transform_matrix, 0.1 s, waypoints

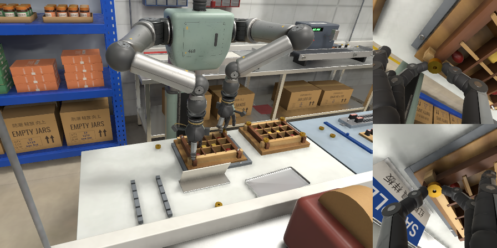R 461 -139 73, 2 0 -100, -92 40 -1, 19, tips 0 -20 144, 23 83 143, 0 17 146, -23 79 144. L 300 73 72, -5 -1 -100, 60 -80 -3, 19, tips 0 19 144, 23 -78 145, 0 -17 145, -23 -78 145. Base. Camera 1252 -459 713, -81 29 -50, 31 95 4
right matrix: -0.399 -0.917 0.016 0.461 -0.917 0.399 0.005 -0.139 -0.011 -0.013 -1.000 0.073; gripper: 0.019; thumb: 0.000 -0.020 0.144; index: 0.023 0.083 0.143; middle: 0.000 0.017 0.146; ring: -0.023 0.079 0.144
left matrix: 0.797 0.602 -0.051 0.300 0.602 -0.798 -0.006 0.073 -0.044 -0.025 -0.999 0.072; gripper: 0.019; thumb: 0.000 0.019 0.144; index: 0.023 -0.078 0.145; middle: 0.000 -0.017 0.145; ring: -0.023 -0.078 0.145
base: 0.000 0.000 0.000

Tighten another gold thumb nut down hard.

right matrix: -0.439 -0.898 0.019 0.461 -0.899 0.439 0.005 -0.139 -0.013 -0.015 -1.000 0.073; gripper: 0.005; thumb: 0.000 0.008 0.130; index: 0.023 0.088 0.140; middle: 0.000 -0.022 0.122; ring: -0.023 0.079 0.145
left matrix: 0.822 0.568 -0.049 0.300 0.568 -0.823 -0.008 0.072 -0.045 -0.021 -0.999 0.073; gripper: 0.005; thumb: 0.000 -0.007 0.130; index: 0.023 -0.079 0.145; middle: 0.000 0.020 0.123
